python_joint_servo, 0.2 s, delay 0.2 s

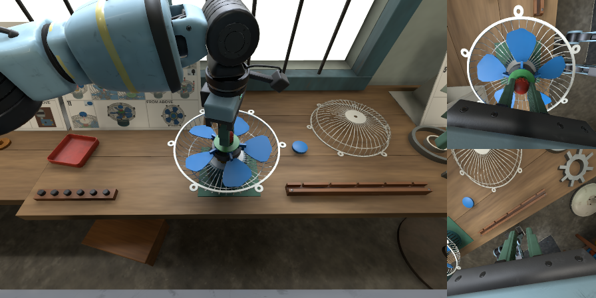R joints 152 75 -107 115 -77 99 59, 422 -393 996, -1 0 -100, -33 -94 0, 21. L joints 125 11 -88 89 95 -93 152, 495 -7 936, 0 -1 -100, -96 27 0, 27. Torso joints 365. Base. Head 0 52. Camera 204 0 1259, 62 0 -79, 0 -100 0
right.servo_j([2.649, 1.308, -1.863, 2.011, -1.335, 1.735, 1.036])
right.gripper.move(0.021)
left.servo_j([2.178, 0.197, -1.530, 1.554, 1.654, -1.623, 2.655])
left.gripper.move(0.027)
torso.move(0.365)
base.move(0.000, 0.000, 0.000)
head.move(0.000, 0.908)

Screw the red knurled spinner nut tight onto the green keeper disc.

right.servo_j([2.648, 1.309, -1.865, 2.013, -1.337, 1.733, 1.037])
left.servo_j([2.168, 0.196, -1.523, 1.556, 1.648, -1.631, 2.096])
left.gripper.move(0.000)
torso.move(0.366)
